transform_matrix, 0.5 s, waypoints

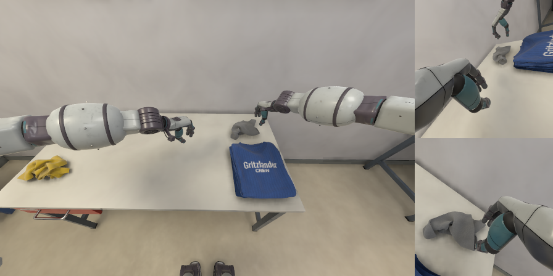R 809 -340 955, 8 1 -100, 99 8 8, 56, tips 21 20 154, 30 96 154, 6 96 155. L 604 110 1004, 12 -8 -99, -80 58 -14, 28, tips 22 -34 153, 30 -82 154, 6 -82 154. Base. Head 0 48. Camera 112 0 1543, 67 0 -74, 0 -100 0
right matrix: -0.081 0.994 0.077 0.809 0.997 0.080 0.009 -0.340 0.002 0.077 -0.997 0.955; gripper: 0.056; thumb: 0.021 0.020 0.154; index: 0.030 0.096 0.154; middle: 0.006 0.096 0.155
left matrix: -0.585 -0.802 0.118 0.604 -0.811 0.579 -0.082 0.110 -0.003 -0.144 -0.990 1.004; gripper: 0.028; thumb: 0.022 -0.034 0.153; index: 0.030 -0.082 0.154; middle: 0.006 -0.082 0.154
base: 0.000 0.000 0.000
head: 0.000 0.839

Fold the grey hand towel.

right matrix: -0.079 0.993 0.084 0.869 0.997 0.078 0.006 -0.387 0.000 0.084 -0.996 0.934
left matrix: -0.585 -0.802 0.118 0.604 -0.811 0.579 -0.083 0.110 -0.002 -0.144 -0.990 1.004; thumb: 0.021 -0.034 0.153
